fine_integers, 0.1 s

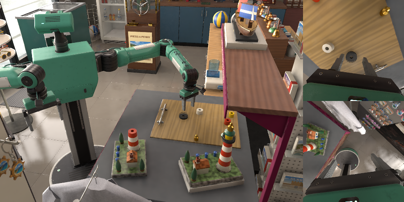R 564 -149 342, 0 1 -100, 19 -98 -1, 110. L 416 620 109, 0 -1 -100, 20 -98 1, 59. Base. Camera 1501 -85 954, -78 33 -53, 41 91 -2
56428,-14876,34171,-31206,-3063,-16,11000,41573,61983,10941,31196,3156,59,5946,0,0,0

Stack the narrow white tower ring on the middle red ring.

56424,-14871,34178,-31209,-3064,-15,11000,40135,67208,9768,31245,3179,74,5946,1,-2,-2
